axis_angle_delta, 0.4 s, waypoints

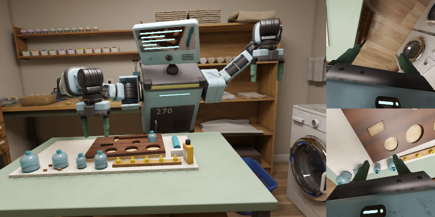R 519 -383 112, 0 0 -100, 28 96 0, 67. L 493 332 281, 0 0 -100, 0 100 0, 110. Base. Camera 1310 -259 344, -97 16 -19, 17 98 -4

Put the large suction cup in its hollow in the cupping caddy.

right position: 3.8 -12.4 -2.0; rotation: 0.06 -0.04 -1.00 3.9
base: 0.0 0.0 0.0
